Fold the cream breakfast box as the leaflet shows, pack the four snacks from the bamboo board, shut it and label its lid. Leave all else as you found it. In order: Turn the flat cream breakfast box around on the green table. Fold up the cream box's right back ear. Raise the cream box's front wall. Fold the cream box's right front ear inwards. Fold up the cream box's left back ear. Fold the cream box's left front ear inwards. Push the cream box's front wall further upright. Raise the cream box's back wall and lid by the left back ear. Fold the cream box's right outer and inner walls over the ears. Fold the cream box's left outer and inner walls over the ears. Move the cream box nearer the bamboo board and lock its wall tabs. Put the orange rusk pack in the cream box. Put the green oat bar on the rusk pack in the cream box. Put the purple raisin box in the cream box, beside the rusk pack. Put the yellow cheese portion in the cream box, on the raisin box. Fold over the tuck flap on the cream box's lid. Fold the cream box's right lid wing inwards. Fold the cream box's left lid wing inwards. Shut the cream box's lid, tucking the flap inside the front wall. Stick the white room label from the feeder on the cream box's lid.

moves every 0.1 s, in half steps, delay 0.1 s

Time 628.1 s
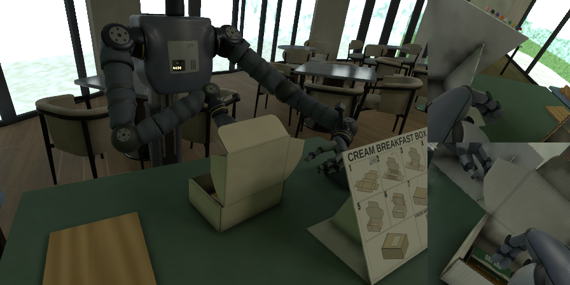C526 R522607443510599486558483420037t515521624i524573625m506573625r490540566l479539559e434591437 L579599420411538474474504596047t515484624i524422625m506422625r490460566l479461559e580573525

R505552487499504499500t500504500m500496500
R503546492t500504500i500496500m500496500
R500538497500502500500t500504500m500496500
R500530500t500504500i500496500m500496500e491502502
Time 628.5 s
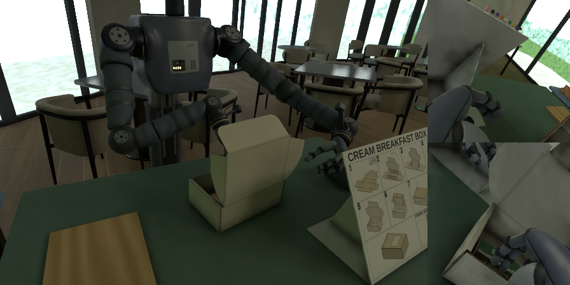C526 R523617441509598485556483419027t515526624i524568625m506567625r490540566l479539559e431593439 L579599420411538474474504596047t515484624i524422625m506422625r490460566l479461559e580573525

R500520500t500504500i500496500m500496500e496500498
R501512499503500500500t500504500m500496500
R500510500507500505500t500504500i500496500m500496500 L496502496
R501508499512500508500t500504500i500496500m500496500 L489502488501500501500
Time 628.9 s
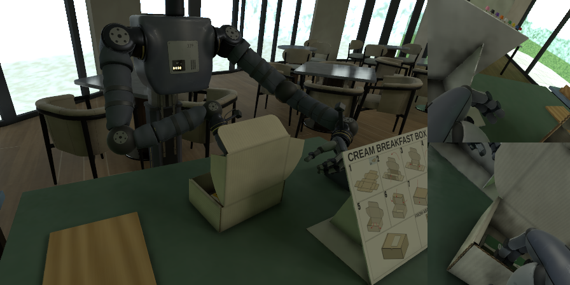C526 R523620441508599488556485418017t515531624i524564625m506562625r490540566l479539559e431593439 L579599420411538474474504596047t515484624i524422625m506422625r490460566l479461559e580573525

R502514496518500511500t500504500m500496500 L483504478503502503500
R503520494522500515500t500504500i500496500m500496500 L476506471506502503500
R503524494525500518500t500504500i500496500m500496500 L472508472506502503500
R503526497525498515500t500504500i500496500m500496500r500501504 L470510479506502503500
